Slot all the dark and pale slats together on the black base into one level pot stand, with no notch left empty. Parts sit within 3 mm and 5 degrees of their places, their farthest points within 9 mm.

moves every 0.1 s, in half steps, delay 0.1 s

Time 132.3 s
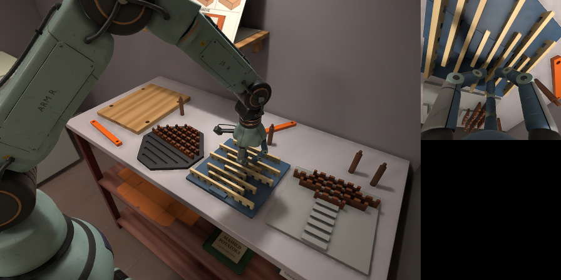C539 R531633387506599510561488579018t500483647i515508647m485508646e465516353

R608498437504496497500
R608498437504496497500
R606498437503496495500
R608498437503496495500
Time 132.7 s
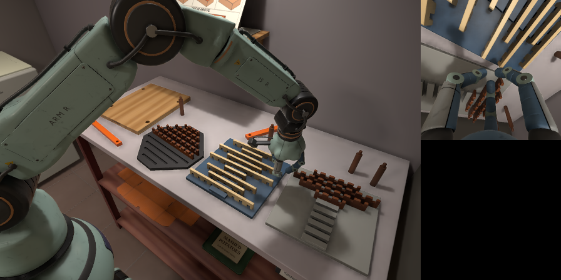C539 R552632375507599513558485580018t500483647i515508647m485508646e474523347

R604500440503498495500
R595506444503498495500
R580514453503498495500
R559514468
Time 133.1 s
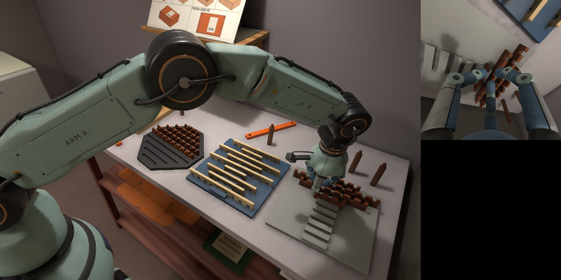C539 R575633361509598516556482581018t500483647i515508647m485508646e488542338

R535510483502498498500
R514504491
R504500497
hold
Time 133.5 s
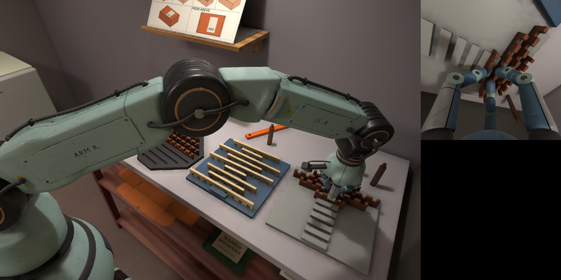C539 R580635358510598517555481581018t500483647i515508647m485508646e491548336

hold
R500510502
R500518502
R500522502
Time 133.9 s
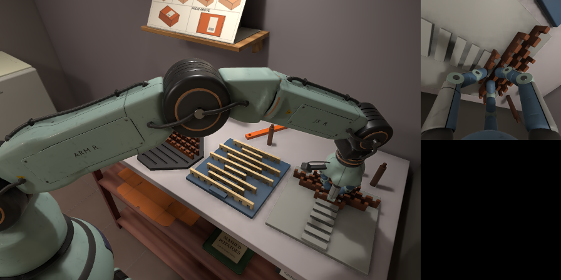C539 R580636358510598517555481581018t500483647i515508647m485508646e491548336

R500522500t500505500i495497500m504498501
R500516500
R500508500t500505500i495497500m504498500
Rt500499500i494497500m505497500
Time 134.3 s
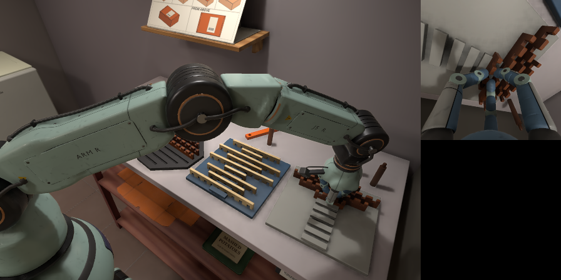C539 R580640358510598517555480581011t500487647i511507647m488507647e492550336

Ri494496499m505496499
Ri494495499m506496500
Rt500501500i495496499m506496499
Rt500504499i496497498m503498498
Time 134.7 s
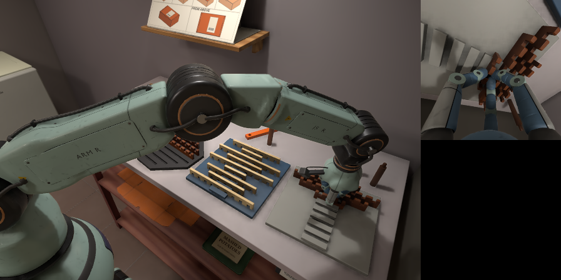C539 R580640358510598517555480581006t500485647i507505648m492505648e492550336

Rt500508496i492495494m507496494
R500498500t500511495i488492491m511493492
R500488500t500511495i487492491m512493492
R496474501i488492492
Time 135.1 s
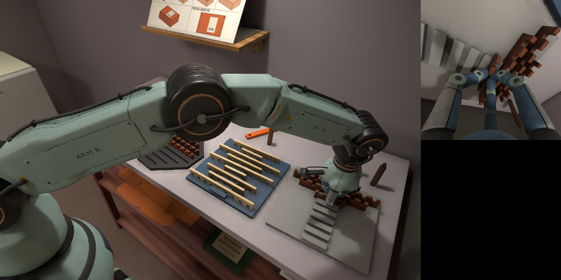C539 R580640358510598517555481581003t500486647i505504647m493504646e492550336

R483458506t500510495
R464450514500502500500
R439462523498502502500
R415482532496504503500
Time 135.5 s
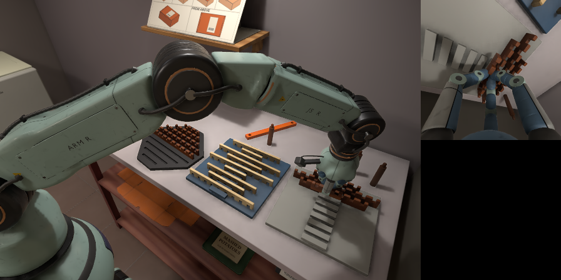C539 R572630361510598516555481581002t500487646i505504646m494504646e486537338

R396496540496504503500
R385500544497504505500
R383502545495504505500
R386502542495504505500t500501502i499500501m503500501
